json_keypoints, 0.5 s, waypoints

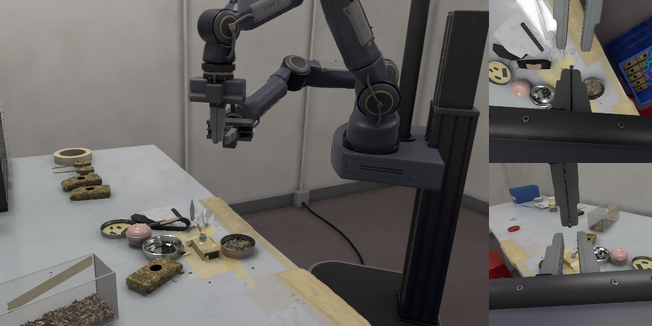R 387 513 181, -13 99 0, 99 13 -1, 16. L 382 558 200, 0 0 -100, -99 -13 0, 0. Camera 72 1397 426, 27 -91 -31, -96 -29 3
{"right": {"points": [402.3, 394.5, 181.6, 369.3, 511.2, 181.2, 404.8, 515.8, 180.9]}, "left": {"points": [381.7, 557.9, 319.9, 371.7, 556.6, 199.9, 391.5, 559.2, 199.9]}}

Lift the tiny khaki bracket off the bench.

{"right": {"points": [400.4, 401.1, 182.1, 367.8, 518.0, 182.0, 403.3, 522.4, 182.0]}, "left": {"points": [381.7, 557.5, 319.6, 371.6, 556.0, 199.7, 391.4, 558.6, 199.6]}}
